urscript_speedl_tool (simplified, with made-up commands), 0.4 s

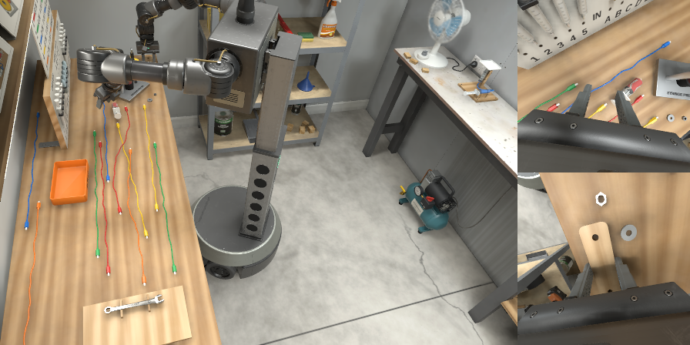R -447 1182 1835, -1 100 0, -96 0 -29, 39. L -535 1077 1341, -41 88 22, 47 0 88, 43. Base. Camera 2050, 9 73 68, 99 -12 0

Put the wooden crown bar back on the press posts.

right: speedl(in_tool([0.000, 0.001, -0.173, 0.01, 0.00, 0.25]), a=5)
right: rq_move(185)
left: speedl(in_tool([0.000, 0.000, 0.000, 0.00, 0.00, 0.00]), a=5)
left: rq_move(155)
set_base([0.000, 0.000, 0.000])
